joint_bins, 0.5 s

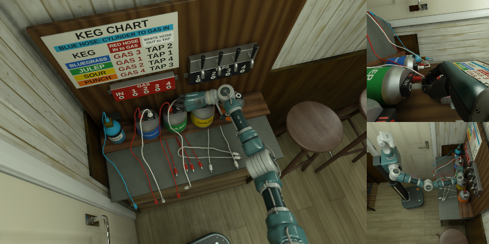R joints 61 21 -28 38 -76 71 52, 761 -122 1056, 66 42 -63, -28 91 31, 3, tips 15 35 125, 24 51 126, 6 55 127, -10 40 66, -22 39 60. Torso joints 794. Base. Camera 237 80 2057, 39 -16 -91, -39 -92 0

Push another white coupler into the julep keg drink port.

131 124 129 111 130 131 115 0 129 137 126 127 126 127 128 124 126 128 128 126 129 129 126 128 128 128 128
